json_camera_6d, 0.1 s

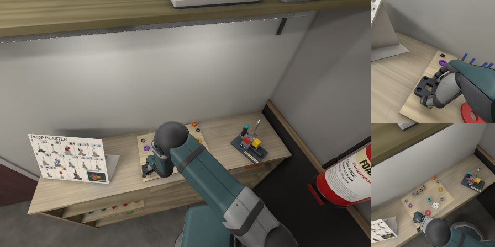R -222 263 947, -41 65 64, -26 -75 61, 33, tips 16 14 124, 15 80 125, 6 45 63. Base. Head 11 51. Camera 927, 0 -63 -78
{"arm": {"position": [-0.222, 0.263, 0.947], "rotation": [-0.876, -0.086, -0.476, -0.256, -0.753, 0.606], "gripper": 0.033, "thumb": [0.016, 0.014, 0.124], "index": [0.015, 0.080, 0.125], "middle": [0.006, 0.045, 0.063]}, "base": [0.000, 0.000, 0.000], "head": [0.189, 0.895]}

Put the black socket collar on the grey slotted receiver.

{"arm": {"position": [-0.221, 0.259, 0.942], "rotation": [-0.876, -0.085, -0.475, -0.254, -0.754, 0.605], "gripper": 0.018, "thumb": [0.017, 0.037, 0.120], "index": [0.017, 0.058, 0.121], "middle": [0.007, 0.045, 0.063]}, "base": [0.000, 0.000, 0.000], "head": [0.189, 0.895]}
